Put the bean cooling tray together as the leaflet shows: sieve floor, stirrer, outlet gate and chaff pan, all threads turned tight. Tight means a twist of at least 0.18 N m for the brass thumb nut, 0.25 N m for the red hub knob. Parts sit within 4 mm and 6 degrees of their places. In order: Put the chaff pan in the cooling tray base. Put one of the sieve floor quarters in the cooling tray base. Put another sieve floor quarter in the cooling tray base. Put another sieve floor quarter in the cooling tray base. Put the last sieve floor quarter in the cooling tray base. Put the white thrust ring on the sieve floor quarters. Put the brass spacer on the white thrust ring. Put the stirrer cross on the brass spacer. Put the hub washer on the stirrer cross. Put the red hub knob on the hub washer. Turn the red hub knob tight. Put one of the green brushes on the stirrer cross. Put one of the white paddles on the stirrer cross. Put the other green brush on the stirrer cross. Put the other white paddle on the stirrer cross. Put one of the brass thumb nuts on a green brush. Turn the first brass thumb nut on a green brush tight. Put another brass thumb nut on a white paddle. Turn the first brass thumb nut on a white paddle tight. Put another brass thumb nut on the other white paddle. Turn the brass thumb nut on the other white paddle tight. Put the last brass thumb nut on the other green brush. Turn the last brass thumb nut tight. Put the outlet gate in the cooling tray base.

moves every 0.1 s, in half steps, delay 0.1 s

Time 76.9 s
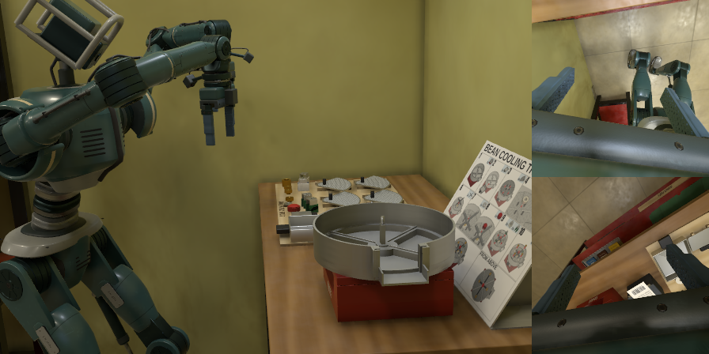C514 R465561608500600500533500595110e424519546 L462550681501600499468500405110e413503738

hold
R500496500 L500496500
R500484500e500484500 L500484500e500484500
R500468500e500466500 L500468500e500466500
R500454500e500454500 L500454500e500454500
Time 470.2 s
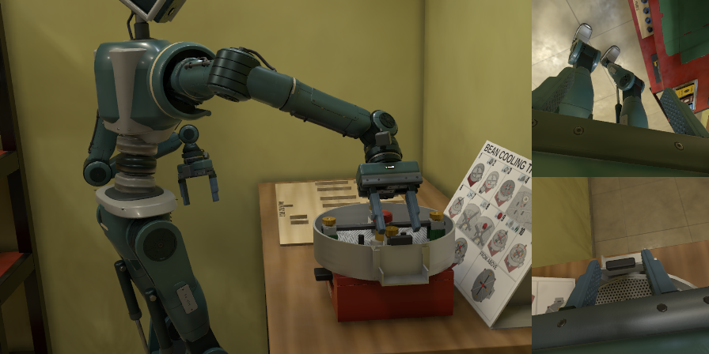C514 R550584500508577436401499486054e476513525 L438628703512597480584479449110e361595698

R413464459558450516500e367462476
R400480453557450520500e384486487
R392490450555452524500e415504493
R388490448551452529503e449516496
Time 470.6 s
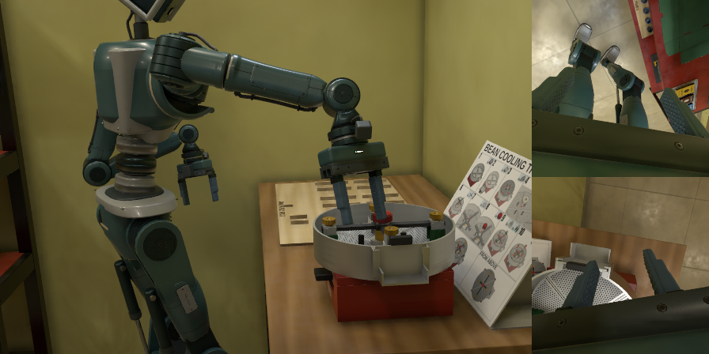C514 R527578488510598481415499448060e452509521 L438628703512597480584479449110e361595698

R405490458541458526500
R430494469530470521500
R462498484515482512500
hold
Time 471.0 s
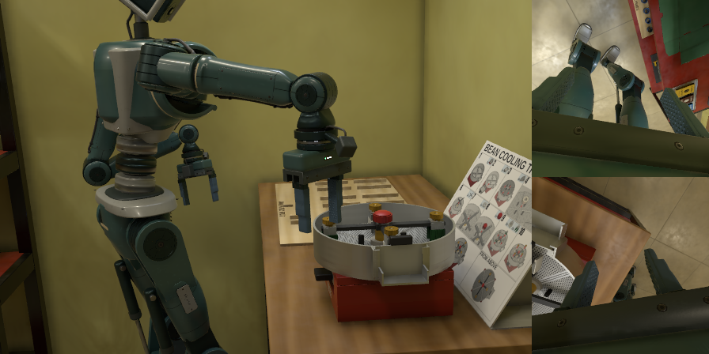C514 R515577483501600500426501433060e450511521 L438628702512597480584479449110e361595698

R496500500500498502500
hold
hold
R502500498
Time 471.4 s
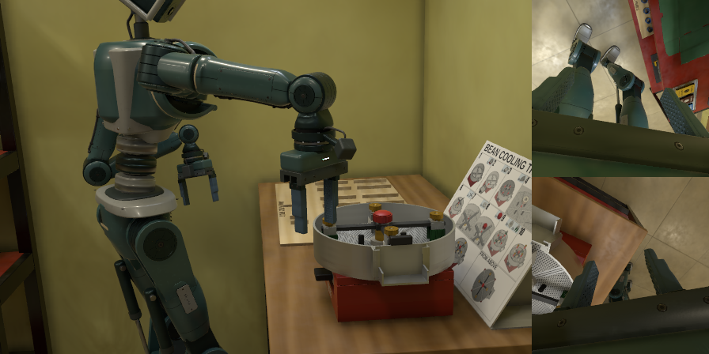C514 R514577483500600500426500432060e450511521 L438628703512597480584479449110e361595698

hold
hold
hold
hold
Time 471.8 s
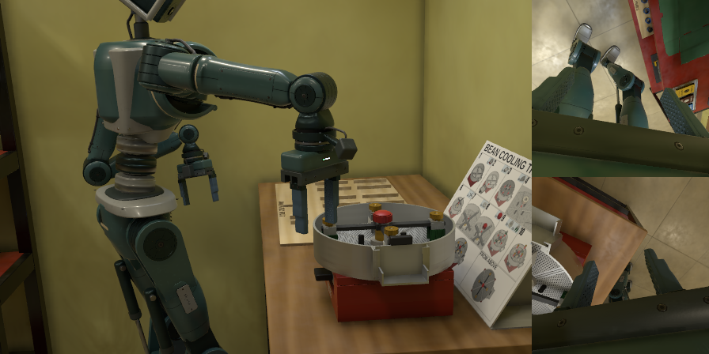C514 R514577483500600500426500432060e450511521 L438628703512597480584479449110e361595698

hold
hold
hold
hold
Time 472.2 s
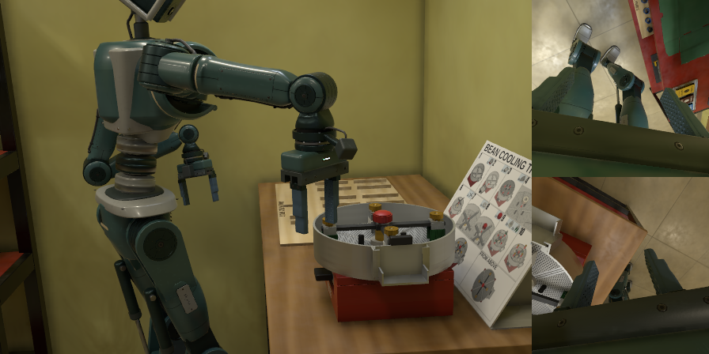C514 R514577483500600500426500432060e450511521 L438628703512597480584479449110e361595698

hold
hold
hold
hold
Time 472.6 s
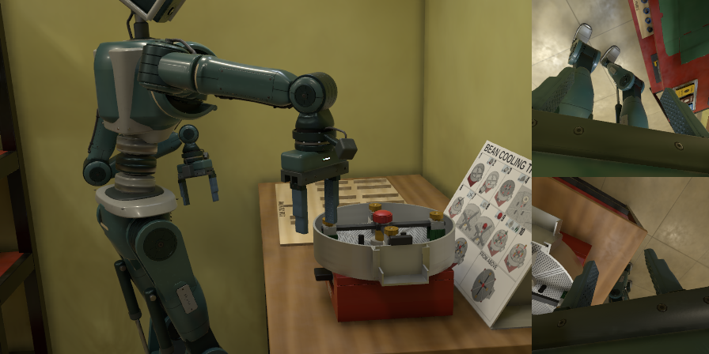C514 R514577483500600500426500432060e450511521 L438628703512597480584479449110e361595698

done
